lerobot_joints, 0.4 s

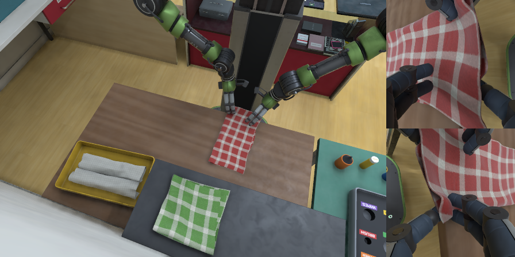R joints -86 -32 91 5 -44 73, 167 -43 22, 60 31 -73, 78 -4 63, 0, tips 0 -10 147, 12 5 148, -12 6 148. L joints -68 -33 86 15 -36 35, 185 49 8, 58 -49 -66, -73 6 -68, 40, tips 0 28 145, 12 -29 146, -12 -29 146. Torso joints 833. Base. Camera 762 -21 902, -45 -16 -88, -29 96 -2
{"right_j1.pos": -86.1, "right_j2.pos": -32.3, "right_j3.pos": 91.4, "right_j4.pos": 4.6, "right_j5.pos": -44.0, "right_j6.pos": 73.2, "right_grip.pos": 0, "right_thumb_x.pos": 0.0, "right_thumb_y.pos": -10.1, "right_thumb_z.pos": 146.6, "right_index_x.pos": 11.5, "right_index_y.pos": 4.9, "right_index_z.pos": 148.0, "right_middle_x.pos": -11.5, "right_middle_y.pos": 5.9, "right_middle_z.pos": 147.5, "left_j1.pos": -68.0, "left_j2.pos": -33.5, "left_j3.pos": 85.9, "left_j4.pos": 14.9, "left_j5.pos": -35.6, "left_j6.pos": 35.0, "left_grip.pos": 32, "left_thumb_x.pos": 0.0, "left_thumb_y.pos": 28.4, "left_thumb_z.pos": 145.0, "left_index_x.pos": 11.5, "left_index_y.pos": -29.1, "left_index_z.pos": 146.0, "left_middle_x.pos": -11.5, "left_middle_y.pos": -28.8, "left_middle_z.pos": 146.3, "t1.pos": 832.8, "forward.pos": 0.0, "left.pos": 0.0, "turn_left.pos": 0.0}

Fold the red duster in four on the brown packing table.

{"right_j1.pos": -86.1, "right_j2.pos": -32.3, "right_j3.pos": 91.4, "right_j4.pos": 4.6, "right_j5.pos": -44.0, "right_j6.pos": 73.1, "right_grip.pos": 0, "right_thumb_x.pos": 0.0, "right_thumb_y.pos": 15.6, "right_thumb_z.pos": 133.1, "right_index_x.pos": 11.5, "right_index_y.pos": -14.9, "right_index_z.pos": 137.4, "right_middle_x.pos": -11.5, "right_middle_y.pos": -13.3, "right_middle_z.pos": 138.0, "left_j1.pos": -68.0, "left_j2.pos": -34.3, "left_j3.pos": 87.6, "left_j4.pos": 15.7, "left_j5.pos": -37.3, "left_j6.pos": 35.4, "left_grip.pos": 23, "left_thumb_x.pos": 0.0, "left_thumb_y.pos": 21.4, "left_thumb_z.pos": 144.0, "left_index_x.pos": 11.5, "left_index_y.pos": -23.7, "left_index_z.pos": 146.0, "left_middle_x.pos": -11.5, "left_middle_y.pos": -23.4, "left_middle_z.pos": 146.2, "t1.pos": 832.8, "forward.pos": 0.0, "left.pos": 0.2, "turn_left.pos": 0.0}
